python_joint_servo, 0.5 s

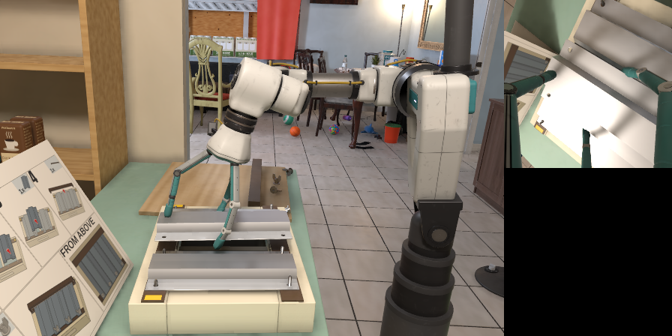R joints 95 -6 -86 104 70 -95 -87, 496 264 108, 31 9 -95, -91 -25 -32, 130, tips 0 -68 201, 64 33 200, -66 34 200. Torso joints 259. Base. Camera 257 992 483, 18 -93 -32, -98 -21 4
arm.servo_j([1.657, -0.113, -1.501, 1.809, 1.227, -1.665, -1.515])
arm.gripper.move(0.130)
arm.move_thumb(0.000, -0.068, 0.201)
arm.move_index(0.064, 0.033, 0.200)
arm.move_middle(-0.066, 0.034, 0.200)
torso.move(0.259)
base.move(0.000, 0.000, 0.000)

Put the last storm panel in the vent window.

arm.servo_j([1.648, -0.103, -1.560, 1.884, 1.116, -1.648, -1.436])
arm.gripper.move(0.115)
arm.move_index(0.053, 0.030, 0.201)
arm.move_middle(-0.054, 0.031, 0.202)
